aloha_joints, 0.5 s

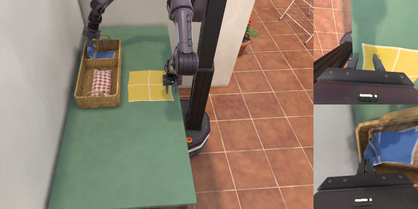R joints 73 5 -115 39 -40 -4 31, 677 -84 136, 38 6 -92, -91 -15 -39, 3. L joints -19 66 -65 120 -6 -51 3, 89 229 59, 0 0 -100, 99 14 0, 43. Torso joints 938. Base. Camera 79 1256 1149, 6 -64 -76, -100 -10 0
[-0.331, 1.160, -1.139, 2.086, -0.111, -0.898, 0.060, 0.39, 1.267, 0.088, -2.008, 0.679, -0.698, -0.061, 0.547, 0.03, 0.938, 0.000, 0.000, 0.000]

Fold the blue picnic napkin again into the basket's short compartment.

[-0.330, 1.157, -1.139, 2.080, -0.111, -0.895, 0.059, 0.39, 1.216, 0.126, -2.046, 0.751, -0.748, -0.032, 0.586, 0.00, 0.940, 0.000, 0.000, 0.000]
